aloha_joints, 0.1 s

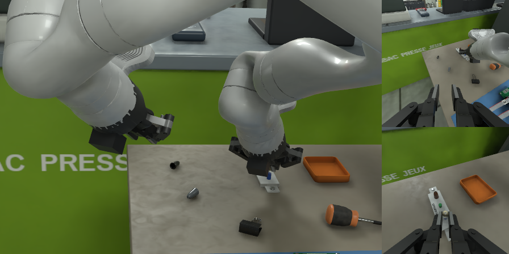R joints 60 71 68 131 -32 37 -84, 297 -453 52, -25 -70 -67, -94 34 0, 11. L joints 26 59 -11 57 -51 63 104, 521 -234 193, -28 -76 -59, -93 36 -2, 24. Camera 493 597 525, -5 -93 -36, -100 3 5
[0.462, 1.022, -0.190, 1.003, -0.882, 1.099, 1.816, 0.28, 1.053, 1.245, 1.180, 2.283, -0.554, 0.646, -1.464, 0.13]

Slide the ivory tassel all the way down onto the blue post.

[0.462, 1.022, -0.190, 1.003, -0.882, 1.099, 1.816, 0.29, 1.026, 1.197, 1.172, 2.302, -0.562, 0.614, -1.425, 0.00]
